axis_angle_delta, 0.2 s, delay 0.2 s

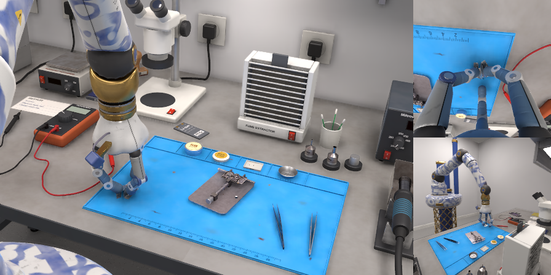R 406 402 17, 7 3 -100, -13 99 2, 27, tips 0 -14 145, 13 3 145, -32 19 147. Camera 75 -272 543, 52 69 -50, 81 -58 5

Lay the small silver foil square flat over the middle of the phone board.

position: 0.0 0.1 -0.2; rotation: 0.99 0.11 -0.08 0.3; gripper: 4.2; thumb: 0.0 -0.5 0.1; index: 0.8 2.0 0.5; middle: 0.0 0.0 0.0
